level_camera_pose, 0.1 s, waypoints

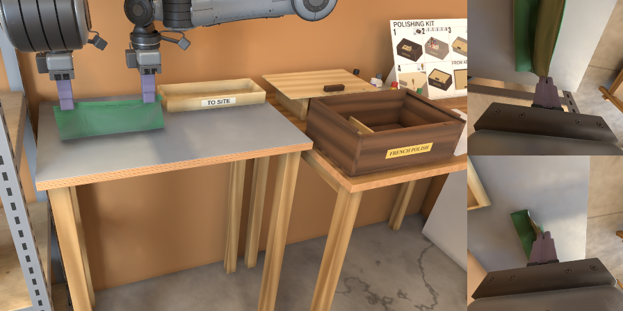R -184 378 903, 0 100 0, 36 0 -93, 2. L -357 379 837, -1 100 0, 36 1 -93, 2. Base. Camera 1354, 3 51 86, 100 -6 0
R454595476500600500536500407002 L411595459499600500536501407002 B500500500

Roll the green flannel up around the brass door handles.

R446592493500600500536500407000 L403592477500600500536500407000 B501500500
